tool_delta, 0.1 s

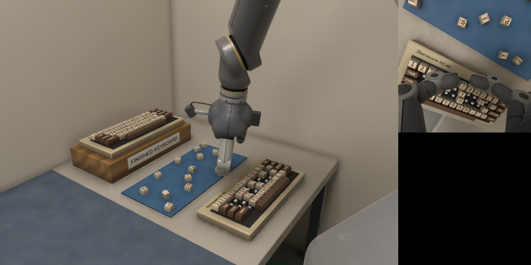R 60 416 736, -7 99 10, 16 -9 98, 15, tips 0 -20 157, 30 124 157, 0 18 160, -30 121 160. Camera 497, 0 41 91, 100 0 0

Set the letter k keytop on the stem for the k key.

R516494501495504535501t500500500i500500500m500500500r500505496
